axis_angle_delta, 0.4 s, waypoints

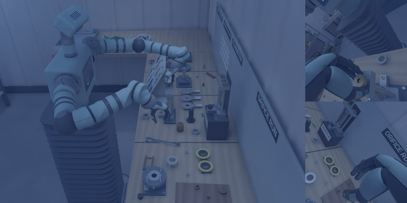R 470 -351 381, -1 1 -100, 94 34 0, 31, tips 13 18 104, 20 61 105, 5 61 106. L 506 215 226, 0 0 -100, 73 68 0, 21, tips 12 -21 104, 21 -55 106, 4 -54 106. Base. Camera 518 -1330 1148, -7 82 -56, 100 5 -4

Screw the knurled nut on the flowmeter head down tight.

right position: 0.0 0.1 0.0; rotation: -1.00 -0.05 -0.07 0.1; gripper: 3.1; thumb: 0.0 0.0 0.0; index: 0.0 0.0 0.1; middle: 0.0 0.0 0.0
left position: 0.0 0.2 0.0; rotation: 0.01 0.00 1.00 43.3; gripper: 3.2; thumb: 0.1 0.4 0.0; index: -0.1 -0.6 -0.1; middle: 0.0 -0.8 -0.2
base: 0.0 0.0 0.0
